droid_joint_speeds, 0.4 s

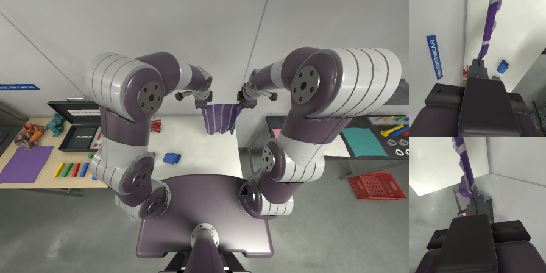R joints -1 20 -13 126 -1 24 -88, 489 -186 1332, 38 0 -93, 93 -1 38, 7. L joints -28 16 9 104 -18 33 -49, 488 14 1329, 36 0 -93, -93 1 -36, 2. Torso joints 978. Base. Head 0 60. Camera 24 -1 1837, 49 0 -87, 0 -100 0

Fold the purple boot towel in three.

[0.01, 0.12, 0.00, -0.13, 0.01, 0.04, -0.01, 0.93, 0.04, 0.12, -0.02, -0.12, 0.06, 0.03, -0.10, 0.97, 0.000, -0.218, -0.002, -0.008, 0.00, 0.00]
